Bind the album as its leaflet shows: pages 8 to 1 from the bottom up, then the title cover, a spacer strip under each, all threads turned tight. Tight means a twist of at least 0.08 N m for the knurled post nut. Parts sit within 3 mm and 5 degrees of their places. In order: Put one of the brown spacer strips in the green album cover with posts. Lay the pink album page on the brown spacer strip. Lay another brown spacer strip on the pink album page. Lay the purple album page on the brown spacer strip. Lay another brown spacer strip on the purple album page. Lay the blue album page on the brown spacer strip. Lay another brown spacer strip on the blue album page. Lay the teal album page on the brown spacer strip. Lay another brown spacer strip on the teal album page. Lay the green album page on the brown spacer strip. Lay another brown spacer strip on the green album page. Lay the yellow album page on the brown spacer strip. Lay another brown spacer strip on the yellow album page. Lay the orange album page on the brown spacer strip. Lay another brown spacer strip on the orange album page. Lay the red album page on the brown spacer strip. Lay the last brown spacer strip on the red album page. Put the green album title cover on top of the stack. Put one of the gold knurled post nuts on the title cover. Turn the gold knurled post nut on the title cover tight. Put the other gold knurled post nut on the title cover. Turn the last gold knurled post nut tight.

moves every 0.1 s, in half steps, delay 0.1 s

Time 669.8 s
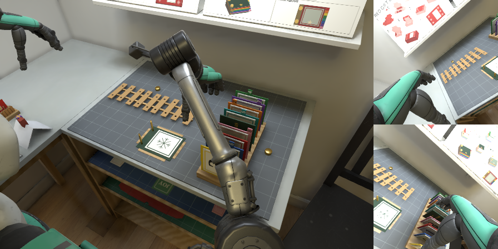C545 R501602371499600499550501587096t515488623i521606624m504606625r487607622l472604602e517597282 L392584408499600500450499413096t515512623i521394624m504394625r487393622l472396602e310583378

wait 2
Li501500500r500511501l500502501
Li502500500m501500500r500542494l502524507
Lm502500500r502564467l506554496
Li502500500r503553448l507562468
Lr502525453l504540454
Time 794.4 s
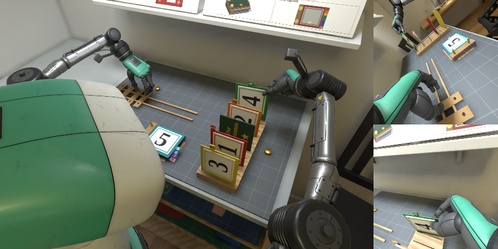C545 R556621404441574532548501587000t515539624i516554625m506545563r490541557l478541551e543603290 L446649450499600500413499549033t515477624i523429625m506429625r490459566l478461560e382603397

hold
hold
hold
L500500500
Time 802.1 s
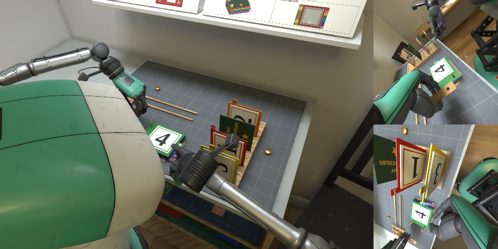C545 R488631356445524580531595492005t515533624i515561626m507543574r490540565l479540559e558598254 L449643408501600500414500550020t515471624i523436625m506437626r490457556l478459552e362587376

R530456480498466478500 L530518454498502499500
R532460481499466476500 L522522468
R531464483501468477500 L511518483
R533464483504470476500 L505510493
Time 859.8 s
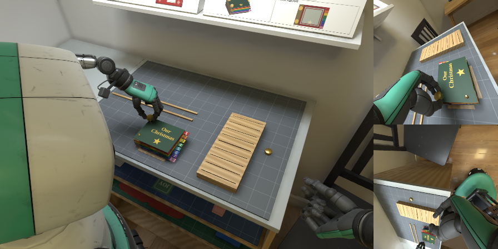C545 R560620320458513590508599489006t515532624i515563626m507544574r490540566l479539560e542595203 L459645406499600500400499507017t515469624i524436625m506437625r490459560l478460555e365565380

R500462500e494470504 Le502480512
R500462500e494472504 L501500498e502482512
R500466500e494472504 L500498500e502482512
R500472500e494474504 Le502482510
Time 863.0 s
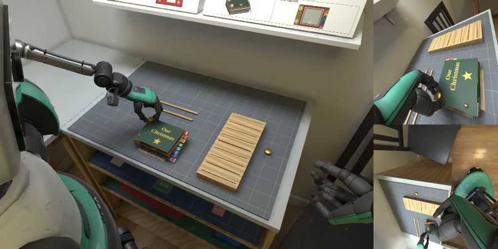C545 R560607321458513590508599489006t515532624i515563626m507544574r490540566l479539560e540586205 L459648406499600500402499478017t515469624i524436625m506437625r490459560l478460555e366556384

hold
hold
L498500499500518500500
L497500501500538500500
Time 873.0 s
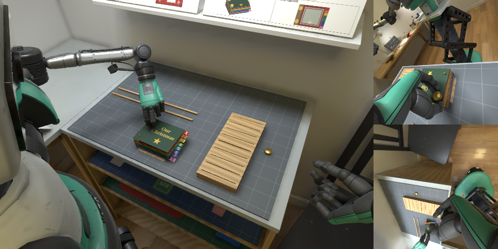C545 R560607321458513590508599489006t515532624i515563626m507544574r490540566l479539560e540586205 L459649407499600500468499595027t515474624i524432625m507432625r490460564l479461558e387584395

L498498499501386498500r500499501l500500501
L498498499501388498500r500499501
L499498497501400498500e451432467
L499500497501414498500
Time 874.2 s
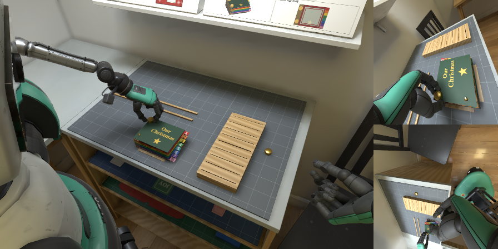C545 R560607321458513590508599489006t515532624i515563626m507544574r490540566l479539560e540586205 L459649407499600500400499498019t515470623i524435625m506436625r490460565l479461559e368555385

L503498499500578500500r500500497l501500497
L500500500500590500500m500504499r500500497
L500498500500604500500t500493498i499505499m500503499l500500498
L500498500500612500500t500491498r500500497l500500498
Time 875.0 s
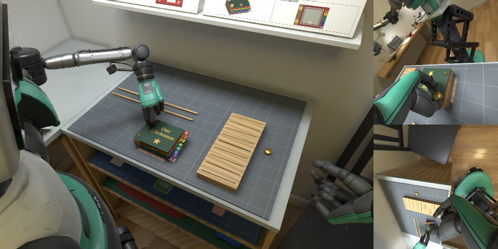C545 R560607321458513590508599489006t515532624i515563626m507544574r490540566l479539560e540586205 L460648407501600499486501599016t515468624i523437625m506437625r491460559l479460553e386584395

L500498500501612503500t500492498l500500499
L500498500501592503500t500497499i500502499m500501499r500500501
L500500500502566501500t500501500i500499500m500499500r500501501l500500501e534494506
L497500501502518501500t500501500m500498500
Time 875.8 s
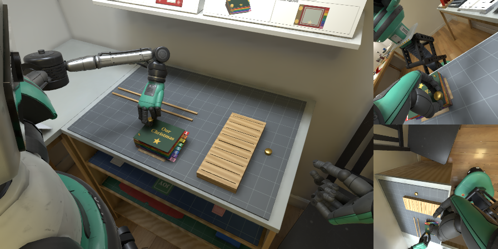C545 R560607321458513590508599489006t515532624i515563626m507544574r490540566l479539560e540586205 L460648407499600500529500596022t515471624i524434626m506435625r491460558l478460553e399589397

L497498501501386498500t500502500i500498500r500500502l500500502
L497498501501386498500m500499500r500500504l500500503
L498498499501386498500t500502501r500501504l500500503
L498498499501386498500l500500503
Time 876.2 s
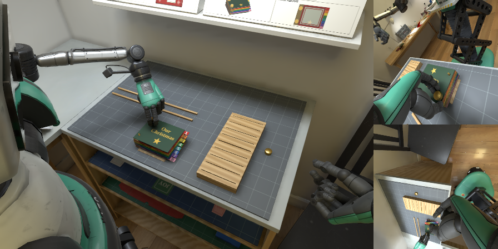C545 R560607321458513590508599489006t515532624i515563626m507544574r490540566l479539560e540586205 L459649407499600501441499580026t515473624i524432626m506433625r491460562l478460556e378577393

L498498499499386497500r499500502
L499498497499398497500r500500502l500500502
L498498499501414498500r500500502
L498500499501424498500t500496500i500503500m500501501r500499503l501501502e490436483
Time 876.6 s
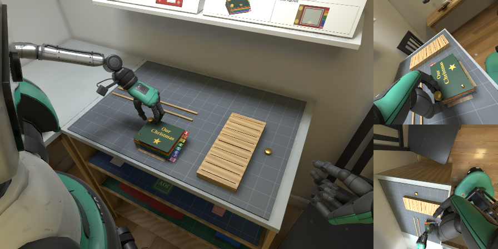C545 R560607321458513590508599489006t515532624i515563626m507544574r490540566l479539560e540586205 L459648407499600500404499526028t515475625i524432626m506432625r490461564l478460558e369565388

L499500497501436498500t500494500i500506500m500504501
L502498496500450500500
L502498496500468500500t500497499i500502499m500502499
L501500498500498500500i500502499m500502499e496504498
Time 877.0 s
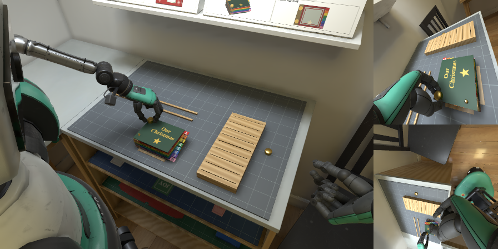C545 R560607321458513590508599489006t515532624i515563626m507544574r490540566l479539560e540586205 L459648407499600500401499484019t515470625i524436626m506436626r490460566l479461560e369553385

L499500502500526500500e489526500
L498500504500548500500i500501500m500501500
L499498502498564499500t500494499i499503499m500502499r500500499l500500499e494556508
L501500498498572499500t501491498i499505499m500504499r500500497l500500497
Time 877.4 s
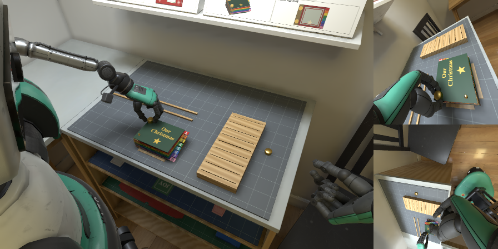C545 R560607321458513590508599489006t515532624i515563626m507544574r490540566l479539560e540586205 L459649407499600500401499512018t515469624i524435626m506436625r490460566l479461560e368560386

L503498499500584500500t501491498
L500500500500600500500t501490497i499506498m500504498r500500497
L500500500500610500500t501492498i499505499m500503499r500500497l501499498
L501500498500614500500t501491498r500500497l501499498
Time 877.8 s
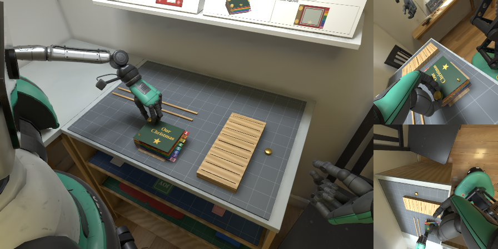C545 R560607321458513590508599489006t515532624i515563626m507544574r490540566l479539560e540585205 L459648407500600500425500566016t515468624i523436625m506438625r490460563l479461557e373570390

L501498498500614500500t501490497i499506499m500503499r500500497l501499498
L500498500501614503500i500505498r500500497l500500498
L500500500501614503500t501491497m500502499l500500498
L500500500501614503500t501493498i500503499m500501499r500499497l500500498
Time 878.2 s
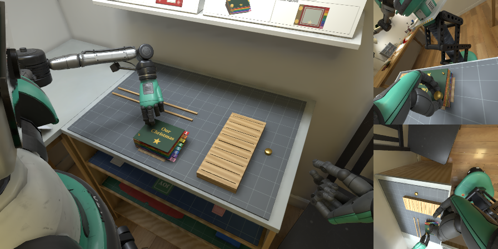C545 R560607321458513590508599489006t515532624i515563626m507544574r490540566l479539560e540585205 L460648407501600499498501600016t515468624i524436625m506438625r490460560l479460554e389586396

L500498500501600503500t500497499i499502500m500501500r500500499l500500499e561516510
L500498500504578502500t500500501i499500500m500501500r500500501l500500501e541496511
L498498499504550502500t500501500i499500500m500499500
R500496500500500500500 L497498501502522501500t500502500i500499500m500498500
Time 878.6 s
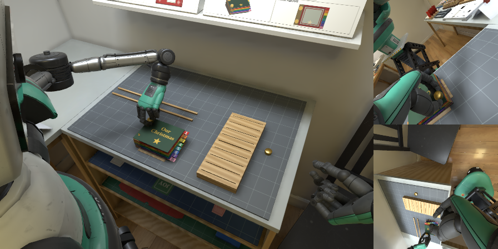C545 R560607321458513590508599489006t515532624i515563626m507544574r490540566l479539560e540586205 L460648407500600499560501580018t515469624i523435626m506437625r491460559l479460553e402590398

Lt500502500i500498500m500498500
Lt500502500i500497500m500497500
Lt500503500i500497500m500496500
Lm500497500
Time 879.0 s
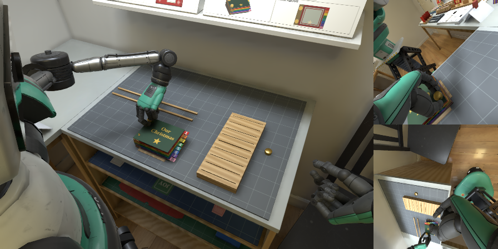C545 R560607321458513590508599489006t515532624i515563626m507544574r490540566l479539560e540586205 L460648407499600500564501577024t515472624i523432626m506434625r491460560l479460554e403590398

Lt500502500m500499500r500500502l500500502
L501500498500488500500t500502500r500500504l500501504
L501500498500466500500
L498500499500438500500m500499500r499499503l501501503
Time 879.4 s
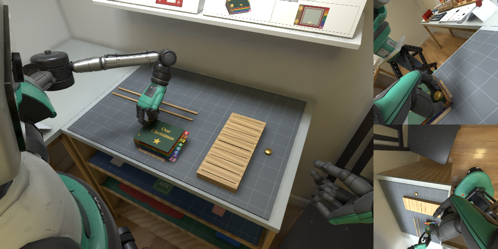C545 R560607321458513590508599489006t515532624i515563626m507544574r490540566l479539560e540586205 L460648407499600500559500581027t515474624i523431626m506432625r491460562l478460557e403590398

L498500499500410500500r499500502l500500502e450480496
L497500501500392500500r500500502
R498498499 L497498501501386498500l500500501
L497498501501386498500r500500501
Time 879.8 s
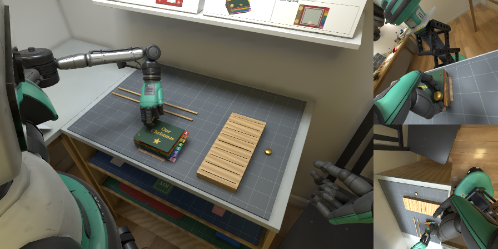C545 R560607321458513590508599489006t515532624i515563626m507544574r490540566l479539560e540586205 L460649407499600500486499599028t515474624i523431626m506431625r490460565l478461559e389584396

L498498499501386498500
L498498499499386497500
L498498499499386497500
L498500499501394498500
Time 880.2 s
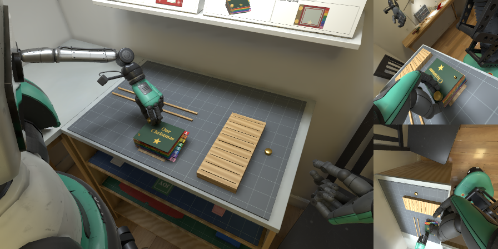C545 R560607321458513590508599489006t515532624i515563626m507544574r490540566l479539560e540586205 L459649407499600500417499556028t515474624i523431626m506431625r490460566l479461559e372570390

L499500497501410498500
L499500497501420498500
L501500498501430498500t500495500i500506500m500505500
L501498498501442498500
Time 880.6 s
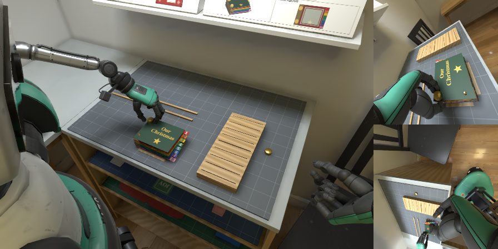C545 R560607320458513590508599489006t515532624i515563626m507544574r490540566l479539560e540586205 L459649407499600500400499499026t515474624i523432626m506432625r490460566l479461559e367559385

L502498496500460500500
L501500498500496500500m500500499
L499500502500528500500t500495499i500503499m500501499r500500499l500500499
L498500504500550500500t501490497i500505498m500503498r500500497l501500497
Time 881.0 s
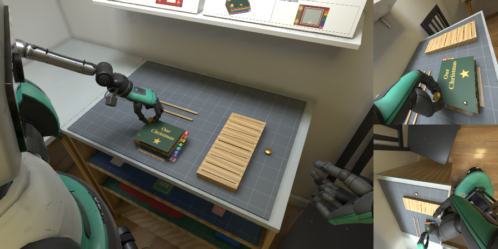C545 R560607321458513590508599489006t515532624i515563626m507544574r490540566l479539560e540586205 L459649406499600501401499488019t515470624i523437626m506436625r490460566l479461559e367556385

L499500502500562500500t501492497i500504498m500503499
L502498501498570499500t500494498i499505498r500500497
L502498501498582499500t500493498m500503499r500500497l501500498
L502498501500598500500t500492498i499505499l500500498
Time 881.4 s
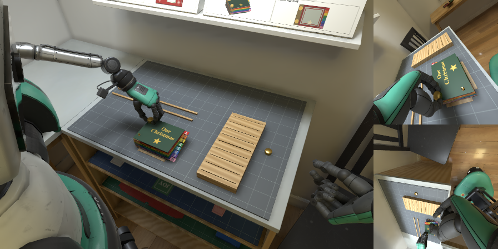C545 R560607321458513590508599489006t515532624i515563626m507544574r490540566l479539560e540586205 L459649407499600500406499534016t516468623i524437625m506437624r490460562l479461557e368563387

L502498501500610500500r500500497l500500498
L502498501500614500500t500491497i499506498m500504499r500499497l500500498
L502498501500614500500t500490497l500499498
L503498499502612501500r500499498l500499498
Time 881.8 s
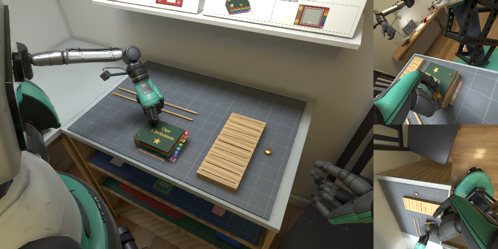C545 R560607321458513590508599489006t515532624i515563626m507544574r490540566l479539560e540586205 L459649407500600499458501591015t516468624i524438625m506437624r490460559l479461554e380579393

L503498499502612501500e586542518
L501498498501614503500i499505499r500499498l500499498
L502498501503602503500t500495499i500503500m500502500r500500499l500500499
L502498501504580502500t500501500i500501500m500501500r500500501l500500501e545502506
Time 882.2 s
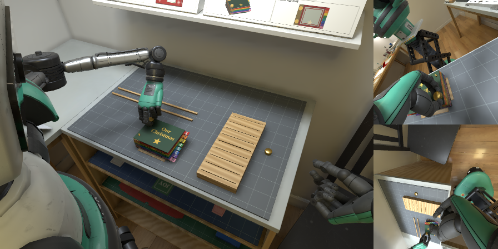C545 R560607321458513590508599489006t515532624i515563626m507544574r490540566l479539560e540586205 L460648407500600499538501593015t516468624i524438625m506437624r490459557l478459552e397589397

L500498500502538501500i500499500m500499500
L500498500502488501500t499502499i500499499m500498499
L497500501502442501500t499502499i500498499m500497499
L497500501502410501500t500501500i500498500e450480496
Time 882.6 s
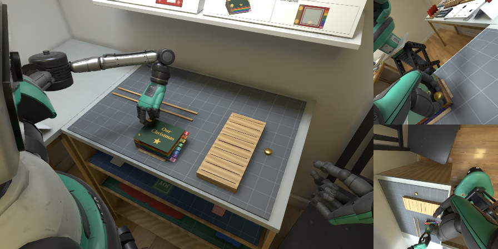C545 R560607321458513590508599489006t515532624i515563626m507544574r490540566l479539560e540586205 L460648407500600499550501586019t516470624i524436625m506436624r490459558l478459553e402590398

L497502501500392500500t500501500
L497500501500386500500
L496498500500386500500t500502501i500499500m500499501r500500502l501501502
L497498501501386498500i500498500m500498501r500500504l501502503
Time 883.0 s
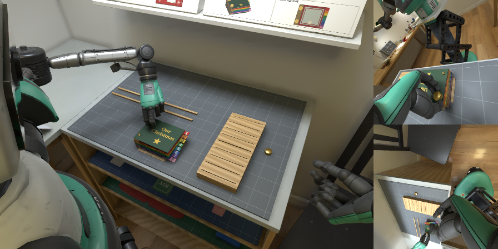C545 R560607321458513590508599489006t515532624i515563626m507544574r490540566l479539560e540586205 L460649407499600500476500597022t516471623i524434625m506434624r490459558l478459553e389584396

L498500499501386498500t500502501m500498501r500501503
L498500499501386498500t500502500l500501503
L496500498501394498500r500500502
L498498499501408498500r500500502
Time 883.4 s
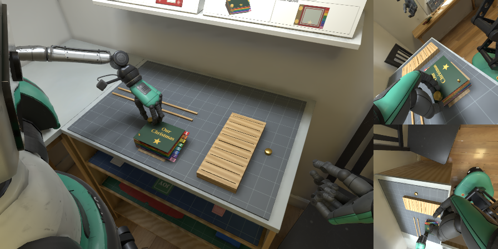C545 R560607321458513590508599489006t515532624i515563626m507544574r490540566l479539560e540586205 L459649407499600500412499548027t515474624i524432625m506432625r490460562l479461557e372570390

L498500499501418498500l500500502e482436480
L498500499501430498500t500496500i500504500m500504500r500500503
L500498496500446500500e509446495
L502498496500458500500t500496500i500504500m500504500
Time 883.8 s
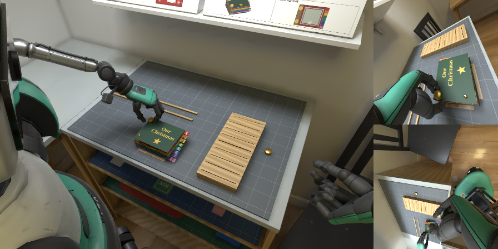C545 R560607321458513590508599489006t515532624i515563626m507544574r490540566l479539560e540586205 L459649407499600500401499490023t515472624i524434625m506435625r491460565l478462559e368554385

L501500498500488500500t500499500i499500500m500501500e503492499
L500500500500520500500t500497499i499501499l501499500
L499500502500544500500t500493498i499503499m500503499r500500497l501499498e488540502
L499500502500560500500t501489497i499506499m500505498e490558504
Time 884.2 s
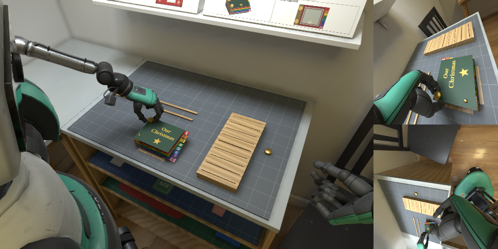C545 R560607321458513590507599489006t515532624i515563626m507544574r490540566l479539560e540586205 L459649407499600501400499493019t516470624i523435625m506435625r490460566l479461559e369554385

L500498500498572499500l501500497
L501498498498582499500t500492498i499507498m500505498r500500497
L503498499500596500500l500500498
L502500501500608500500t500491497r499500497l500500498
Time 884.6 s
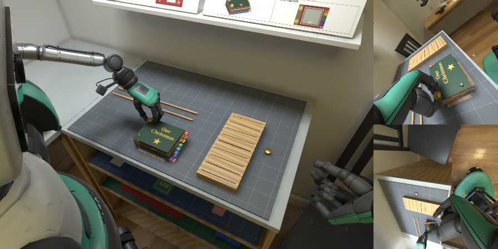C545 R560607321458513590508599489006t515532624i515563626m507544574r490540566l479539560e540586205 L459649407499600500411499546016t516467623i523437625m506437624r491460562l480461556e369566388

L502498501500614500500i500505499r499500497l500500498
L500498500500614500500l500499498
L500498500502614501500r500499497l500499498e586562523
L501498498501614503500
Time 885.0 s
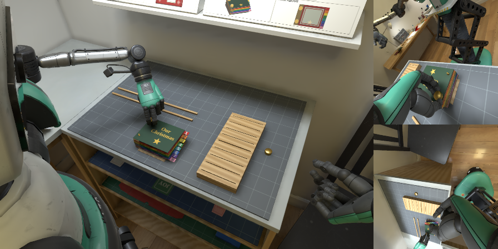C545 R560607321458513590508599489006t515532624i515563626m507544574r490540566l479539560e540586205 L460649407501600499473501596015t515468623i524437625m506437624r490460559l479460553e383582394

L501498498501614503500r500499498l500499498
L500500500501604503500t500494499i499504499m500503499l500500499
L500500500502584501500t500499500i500501500m500501500r500500501l500500501e546502509
L500498500502556501500t500501500i500499500m500499500r500501501
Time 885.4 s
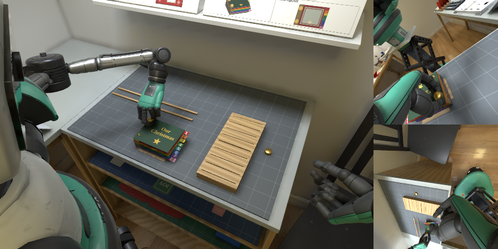C545 R560607321458513590507599489006t515532624i515563626m507544574r490540566l479539560e540586205 L460649407500600499554501584016t515468624i524437625m506437625r490459557l478459552e401590398

L499498502502528501500t500501500i500498500m500498500
Lt500502500i500498500m500498500
Lt500502500i500498500m500497500
Li500498500
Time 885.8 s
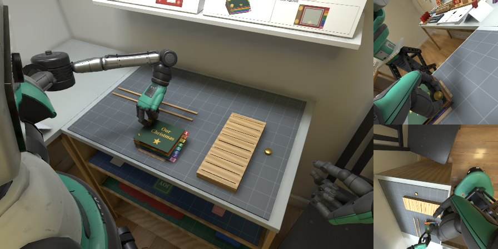C545 R560607321458513590508599489006t515532624i515563626m507544574r490540566l479539560e540586205 L460648407500600499564501576021t515470624i524434625m506434625r490460558l478459553e403590398

L500500500502490501500e497492501
L498500499502470501500t500502500m500499500r500500502l501501502
L497500501500444500500t500503500i500499500r500499504l501501504
L497502501500414500500t500503501r500499505l500500503
